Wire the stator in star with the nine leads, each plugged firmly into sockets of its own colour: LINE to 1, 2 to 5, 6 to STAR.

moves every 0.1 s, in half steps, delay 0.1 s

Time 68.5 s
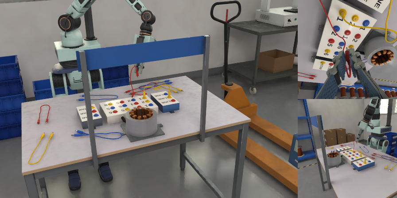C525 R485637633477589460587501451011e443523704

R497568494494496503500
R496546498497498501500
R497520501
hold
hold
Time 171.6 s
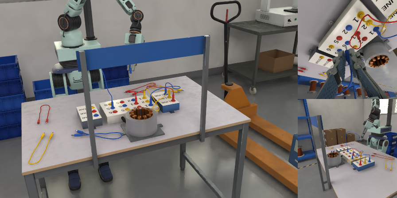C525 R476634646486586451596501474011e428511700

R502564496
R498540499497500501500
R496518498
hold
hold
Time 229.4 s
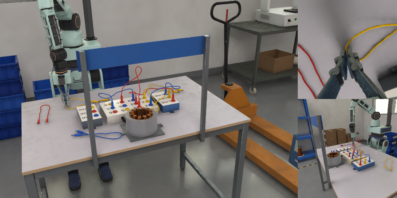C525 R381679641499600502599501515003e368523657

R540440506515500501500
R547430505520500501500e463480526
R553424508520498501500e479482523
R557424508520498501500
R560430512515500501500
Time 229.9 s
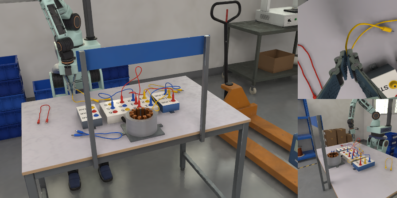C525 R393661643496598517599501516003e363517665

R563434514513502500500
R567438515509500500500
R572442518504500500500
R575446520503500499500
R576448523e526486519
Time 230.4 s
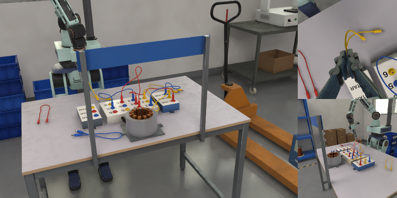C525 R411643647495597525599501516003e371511671

R564456528e522486519
R552466535e519484519
R532482538
R510502537
R483524527
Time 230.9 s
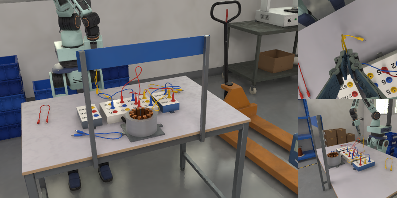C525 R425634656495597525599501516003e376507676

R462542516
R448556499
R440564486
R438566476
R437568473
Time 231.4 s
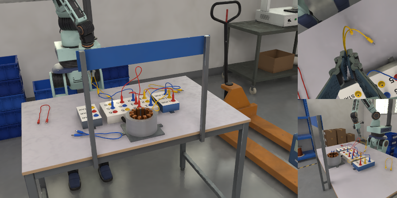C525 R413648657496596526599500516003e371512668

R440566472e474538459
R440566472e473542461
R438566471e477542463
R441564470e476544464
R447564472
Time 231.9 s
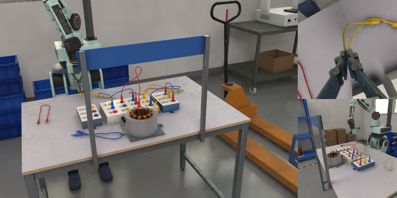C525 R398665650496596526599500516003e365522659

R453560477
R465550481
R475540487
R488526493
R496514498
